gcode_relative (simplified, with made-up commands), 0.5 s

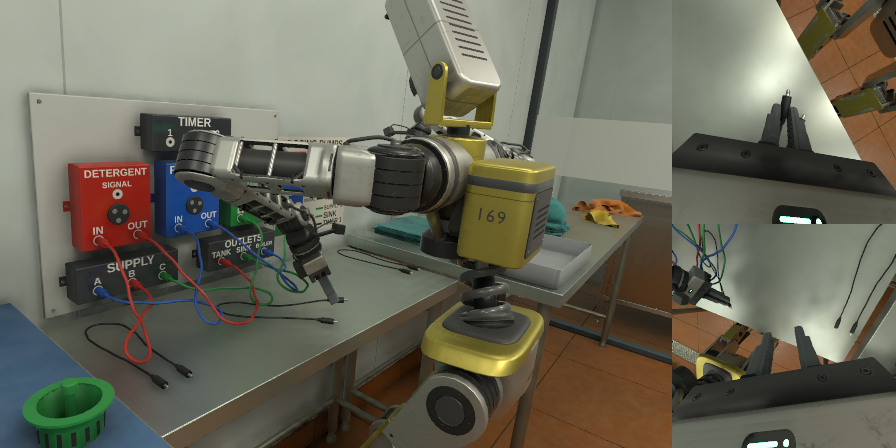R 299 -307 278, 12 34 -93, 41 -87 -26, 30. L 278 7 51, -35 -35 -87, -70 71 0, 11. Base. Camera -264 831 460, 54 -81 -24, -82 -57 8

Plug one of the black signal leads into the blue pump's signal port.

T2 G91 G1 X-15.5 Y3.0 Z139.7 A-0.2 B0.2 C-0.8 S0.0
